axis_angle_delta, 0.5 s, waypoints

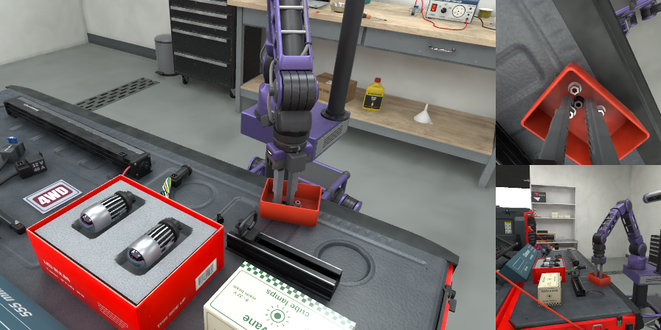R 401 262 888, 0 1 -100, -87 50 0, 18. Camera 936 556 1376, -67 -49 -55, -61 79 3

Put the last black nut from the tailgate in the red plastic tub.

position: 0.0 -0.1 6.8; rotation: -0.33 0.94 0.08 0.1
